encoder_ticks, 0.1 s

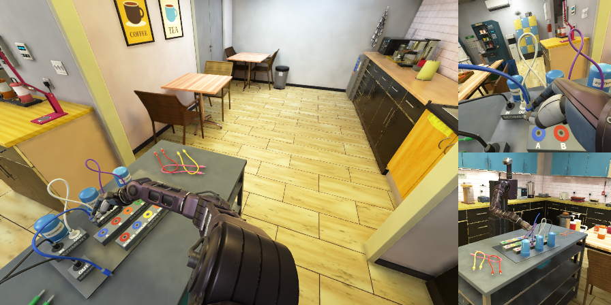R joints 20 42 -7 70 77 -38 24, 590 -348 132, 40 68 -62, 86 -51 0, 1, tips 16 30 104, 13 50 106, 5 38 53, -9 36 47, -18 35 43. Torso joints 809. Base. Head -78 37. Camera 69 -89 684, 16 -78 -60, -98 -20 0
2276,2530,1966,2850,2919,1617,2322,1,16,30,104,13,50,106,5,38,53,-9,36,47,-18,35,43,809,0,0,2048,1158,2470

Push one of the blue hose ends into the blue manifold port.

2301,2485,1968,2742,2976,1635,2190,0,19,58,90,19,22,92,5,38,53,-9,36,47,-18,35,44,809,0,0,2048,1158,2470
